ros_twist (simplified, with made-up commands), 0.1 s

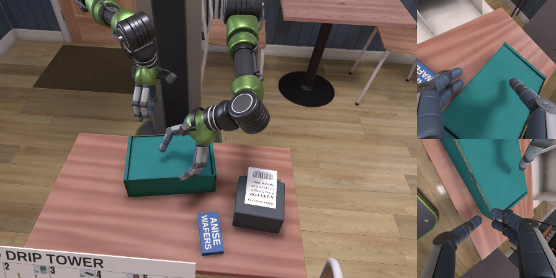R 423 -71 126, 52 -11 -85, 79 -33 52, 15, tips 0 -16 145, 12 16 147, -12 16 146. L 588 6 119, 24 -59 -77, -81 -56 17, 80, tips 0 49 146, 12 -49 147, -12 -48 147. Base. Camera 1074 34 742, -66 8 -74, 9 100 2

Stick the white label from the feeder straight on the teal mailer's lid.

right_twist: {linear: {x: 0.054, y: -0.045, z: 0.021}, angular: {x: 0.37, y: 0.37, z: -0.48}}
right_gripper: {position: 0.016}
right_thumb: {thumb_x: 0.000, thumb_y: 0.000, thumb_z: 0.000}
right_index: {index_x: 0.000, index_y: 0.000, index_z: 0.000}
right_middle: {middle_x: 0.000, middle_y: 0.000, middle_z: 0.000}
left_twist: {linear: {x: -0.027, y: 0.119, z: 0.035}, angular: {x: 0.37, y: -0.54, z: -0.14}}
left_gripper: {position: 0.062}
left_thumb: {thumb_x: 0.000, thumb_y: -0.041, thumb_z: 0.000}
left_index: {index_x: 0.000, index_y: 0.040, index_z: 0.000}
left_middle: {middle_x: 0.000, middle_y: 0.041, middle_z: 0.000}
cmd_vel: {linear: {x: 0.000, y: 0.000}, angular: {z: 0.00}}
